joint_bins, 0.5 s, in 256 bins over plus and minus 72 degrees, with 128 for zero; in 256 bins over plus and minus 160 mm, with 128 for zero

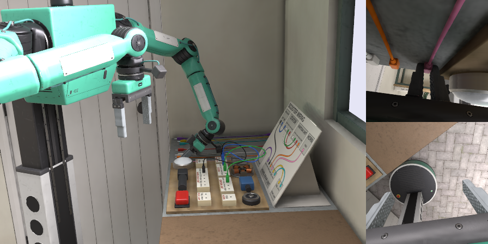R joints 77 57 -73 126 -92 99 -112, 456 -243 376, 0 0 -100, 1 -100 0, 110. L joints 45 68 -104 89 107 -70 33, 231 446 4, -66 -30 -69, 42 -91 0, 11. Torso joints 877. Base. Camera 1026 -1109 671, -43 86 -27, 90 43 -5

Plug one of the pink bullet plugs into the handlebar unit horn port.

128 128 128 128 128 128 128 255 132 139 130 141 126 122 132 0 128 128 128 128
